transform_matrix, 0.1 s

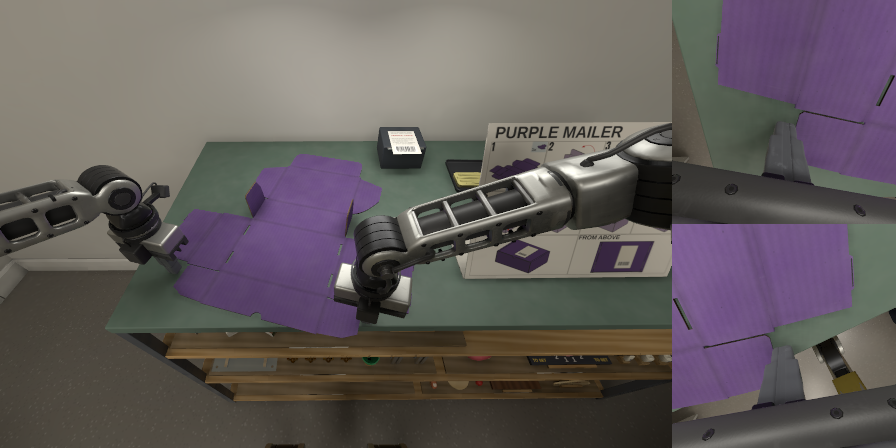R 322 -56 22, 0 0 -100, -25 -97 0, 0. L 425 334 22, 0 0 -100, -25 -97 0, 0. Base. Head 0 49. Camera 118 0 504, 66 0 -75, 0 -100 0
right matrix: 0.967 -0.255 -0.002 0.322 -0.255 -0.967 -0.004 -0.056 -0.001 0.004 -1.000 0.022; gripper: 0.000
left matrix: 0.967 -0.255 -0.001 0.425 -0.255 -0.967 -0.002 0.334 0.000 0.002 -1.000 0.022; gripper: 0.000
base: 0.000 0.000 0.000
head: 0.001 0.849

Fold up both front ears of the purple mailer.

right matrix: 0.967 -0.255 -0.001 0.322 -0.255 -0.967 -0.003 -0.054 -0.001 0.003 -1.000 0.010
left matrix: 0.967 -0.255 0.000 0.424 -0.255 -0.967 -0.003 0.332 0.001 0.003 -1.000 0.011
head: 0.003 0.848
